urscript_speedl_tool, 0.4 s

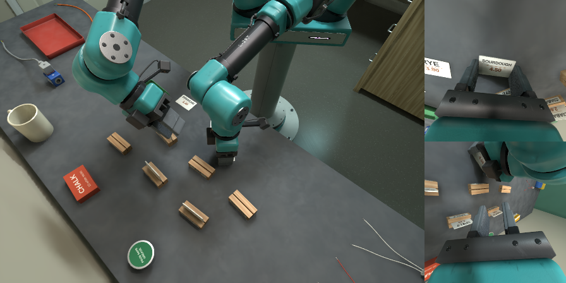R -89 456 326, 67 71 -23, 66 -71 -24, 28. L 34 600 351, 0 100 0, 6 0 -100, 60. Camera 1412, 0 84 54, 100 0 0

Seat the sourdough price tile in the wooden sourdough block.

speedl(in_tool([0.005, -0.003, -0.003, 0.00, 0.03, -0.03]), a=5) # right
rq_move(180) # right
speedl(in_tool([0.000, 0.000, -0.005, -0.02, 0.00, 0.00]), a=5) # left
rq_move(100) # left
